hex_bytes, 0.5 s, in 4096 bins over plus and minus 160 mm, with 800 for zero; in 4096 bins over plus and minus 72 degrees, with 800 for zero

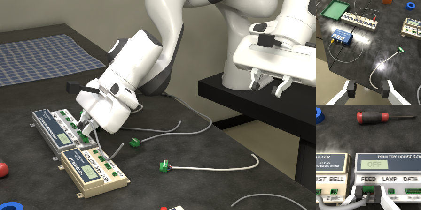R -193 538 1043, -62 71 -34, -48 0 88, 17. L 228 397 943, -45 71 -55, -77 0 64, 38. Camera 598, -1 42 91, 100 2 0

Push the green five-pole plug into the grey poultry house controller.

7C0801841800800800C8A80080080080080080085A
